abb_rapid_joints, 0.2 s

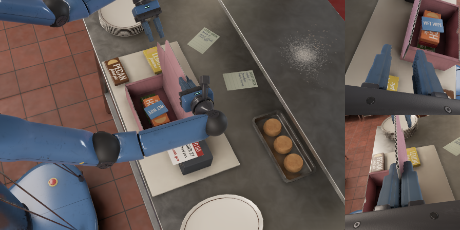R joints 6 42 57 71 -99 96, 666 -72 284, -1 94 -35, 100 1 0, 7. L joints 16 43 51 55 -101 88, 670 197 211, 8 -82 -57, -99 -11 1, 33. Torso joints 830. Base. Camera 324 -723 1327, 22 45 -86, 93 -37 4
T_ROB_R: MoveAbsJ [6.4,42.2,56.6,70.8,-99.3,96.1], vmax, fine, tool0;
T_ROB_R: g_MoveTo 6.6;
T_ROB_L: MoveAbsJ [15.9,43.0,51.0,55.2,-100.5,87.9], vmax, fine, tool0;
T_ROB_L: g_MoveTo 32.8;
Set_torso [830.2];
Set_base [0.0,0.0,0.0];

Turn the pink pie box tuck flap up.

T_ROB_R: MoveAbsJ [6.6,38.7,62.7,71.0,-98.2,92.7], vmax, fine, tool0;
T_ROB_R: g_MoveTo 0.4;
T_ROB_L: MoveAbsJ [15.9,42.9,51.3,55.2,-100.6,88.0], vmax, fine, tool0;
Set_base [0.1,0.0,0.0];
